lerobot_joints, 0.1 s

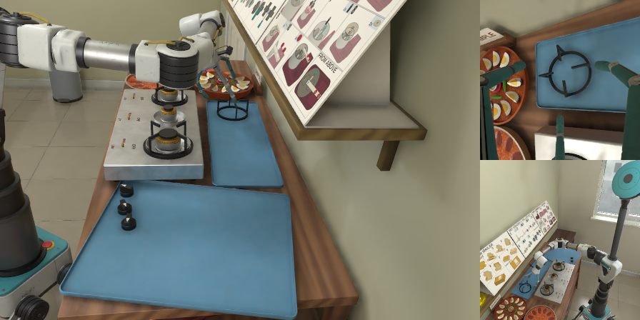R joints 84 71 -76 93 -115 71 29, 666 -451 105, 50 -18 -85, -86 2 -51, 138, tips 0 -75 200, 65 37 200, -65 38 200. Torso joints 305. Base. Camera -569 -1094 665, 78 35 -53, 45 -89 8
{"j1.pos": 84.1, "j2.pos": 70.7, "j3.pos": -76.1, "j4.pos": 93.1, "j5.pos": -115.2, "j6.pos": 70.7, "j7.pos": 29.0, "grip.pos": 79, "thumb_x.pos": 0.0, "thumb_y.pos": -75.2, "thumb_z.pos": 199.9, "index_x.pos": 65.1, "index_y.pos": 37.3, "index_z.pos": 199.7, "middle_x.pos": -65.1, "middle_y.pos": 37.9, "middle_z.pos": 199.8, "t1.pos": 305.0, "forward.pos": 0.0, "left.pos": 0.0, "turn_left.pos": 0.0}

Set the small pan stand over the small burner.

{"j1.pos": 81.1, "j2.pos": 70.8, "j3.pos": -76.6, "j4.pos": 90.6, "j5.pos": -114.0, "j6.pos": 65.5, "j7.pos": 27.5, "grip.pos": 79, "thumb_x.pos": 0.0, "thumb_y.pos": -75.0, "thumb_z.pos": 199.7, "index_x.pos": 65.4, "index_y.pos": 37.4, "index_z.pos": 199.7, "middle_x.pos": -65.4, "middle_y.pos": 38.0, "middle_z.pos": 199.4, "t1.pos": 304.9, "forward.pos": 0.0, "left.pos": 0.0, "turn_left.pos": 0.0}
